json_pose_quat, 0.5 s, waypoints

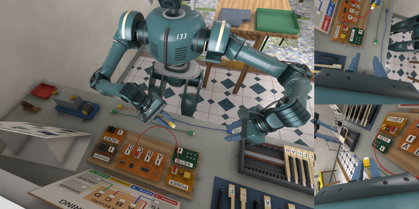R 427 102 180, 1 76 -65, 63 -51 -59, 19. L 421 329 214, -2 -50 -87, -100 1 2, 38. Base. Camera 768 203 770, -56 -24 -79, -34 94 -5
{"right": {"position": [0.427, 0.102, 0.180], "rotation": [0.392, -0.858, -0.302, -0.141], "gripper": 0.019}, "left": {"position": [0.421, 0.329, 0.214], "rotation": [0.191, 0.683, -0.683, 0.175], "gripper": 0.038}, "base": [0.000, 0.000, 0.000]}

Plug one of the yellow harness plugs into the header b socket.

{"right": {"position": [0.479, 0.068, 0.185], "rotation": [0.361, -0.922, 0.131, 0.048], "gripper": 0.009}, "left": {"position": [0.421, 0.330, 0.214]}}
